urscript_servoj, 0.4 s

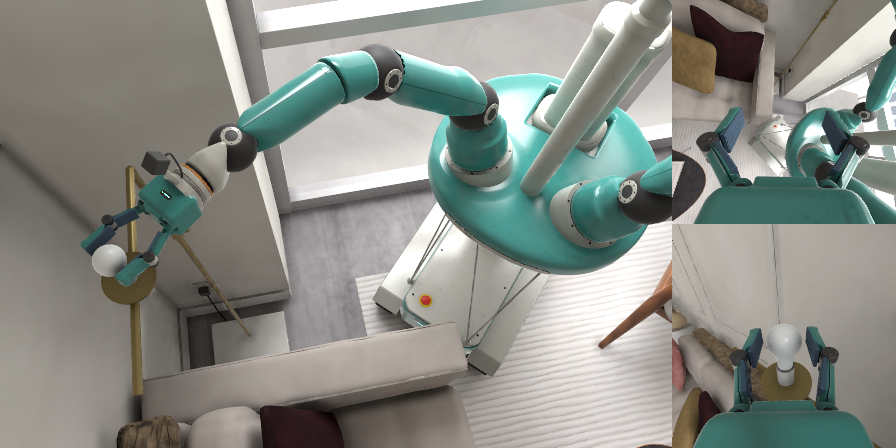R joints 12 33 49 64 9 97, 771 -430 1396, 99 -9 4, -9 -100 0, 56. L joints 28 -9 87 36 95 118, 366 289 1335, 36 -72 -59, -67 -64 38, 96. Torso joints 580. Camera 800 -40 2063, -33 -23 -91, -56 83 -1
servoj([0.2102, 0.5845, 0.8499, 1.1214, 0.1515, 1.6843]) # right
rq_move(105) # right
servoj([0.4865, -0.1556, 1.5115, 0.6266, 1.6498, 2.0541]) # left
rq_move(0) # left
set_torso([0.580])

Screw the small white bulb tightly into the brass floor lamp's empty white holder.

servoj([0.3052, 0.6824, 0.6118, 1.0371, 0.5173, 1.8187]) # right
servoj([0.4898, -0.1561, 1.5115, 0.6274, 1.6517, 2.0516]) # left
